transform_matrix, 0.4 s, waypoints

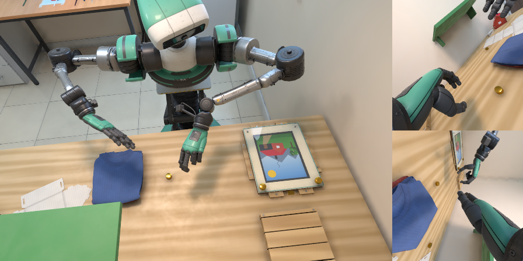R 497 -293 190, 76 -12 -64, 17 99 1, 30, tips 55 104 74, 27 144 97, 5 153 102, -18 145 97, -40 123 85. L 552 -1 125, 38 -15 -91, -79 45 -41, 43, tips 15 -18 124, 24 -76 125, 6 -76 125, -10 -40 66, -21 -39 59. Base. Camera 959 39 922, -57 0 -82, 9 99 -6
right matrix: -0.632 0.168 0.756 0.497 0.119 0.986 -0.120 -0.293 -0.765 0.014 -0.643 0.190; gripper: 0.030; thumb: 0.055 0.104 0.074; index: 0.027 0.144 0.097; middle: 0.005 0.153 0.102; ring: -0.018 0.145 0.097; little: -0.040 0.123 0.085
left matrix: -0.474 -0.793 0.384 0.552 -0.879 0.453 -0.148 -0.001 -0.056 -0.408 -0.911 0.125; gripper: 0.043; thumb: 0.015 -0.018 0.124; index: 0.024 -0.076 0.125; middle: 0.006 -0.076 0.125; ring: -0.010 -0.040 0.066; little: -0.021 -0.039 0.059
base: 0.000 0.000 0.000

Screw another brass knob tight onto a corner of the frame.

right matrix: -0.633 0.168 0.756 0.497 0.119 0.986 -0.119 -0.293 -0.765 0.015 -0.644 0.190; ring: -0.017 0.144 0.098
left matrix: -0.693 -0.720 0.021 0.550 -0.720 0.694 -0.002 -0.086 -0.013 -0.017 -1.000 0.081; thumb: 0.016 -0.018 0.124; middle: 0.006 -0.077 0.125; little: -0.021 -0.040 0.058
